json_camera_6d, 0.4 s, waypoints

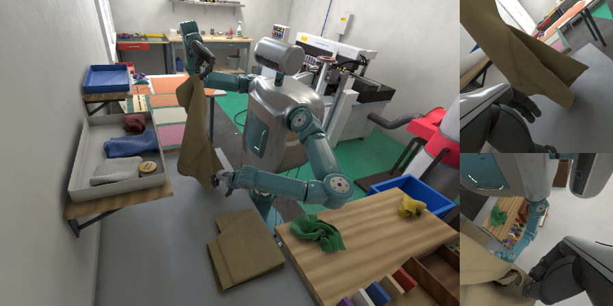R -113 -302 854, -24 94 -26, 97 20 -15, 0, tips 16 36 125, 21 50 126, 4 51 126. L -34 154 930, -19 71 68, 67 60 -43, 50, tips 15 -14 124, 21 -80 125, 4 -80 125. Base. Camera 860, 7 -80 -59
{"right": {"position": [-0.113, -0.302, 0.854], "rotation": [0.086, 0.285, 0.954, 0.968, 0.203, -0.148], "gripper": 0.000, "thumb": [0.016, 0.036, 0.125], "index": [0.021, 0.050, 0.126], "middle": [0.004, 0.051, 0.126]}, "left": {"position": [-0.034, 0.154, 0.930], "rotation": [0.713, -0.374, 0.593, 0.674, 0.599, -0.433], "gripper": 0.050, "thumb": [0.015, -0.014, 0.124], "index": [0.021, -0.080, 0.125], "middle": [0.004, -0.080, 0.125]}, "base": [0.000, 0.000, 0.000]}

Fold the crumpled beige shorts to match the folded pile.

{"right": {"position": [-0.116, -0.300, 0.858], "rotation": [0.085, 0.287, 0.954, 0.968, 0.204, -0.148], "gripper": 0.000, "thumb": [0.019, 0.072, 0.108], "index": [0.019, 0.026, 0.113], "middle": [0.005, 0.038, 0.119]}, "left": {"position": [-0.034, 0.154, 0.930], "rotation": [0.713, -0.374, 0.593, 0.674, 0.599, -0.433], "gripper": 0.050, "thumb": [0.015, -0.014, 0.124], "index": [0.021, -0.080, 0.125], "middle": [0.004, -0.080, 0.125]}, "base": [0.000, 0.000, 0.000]}
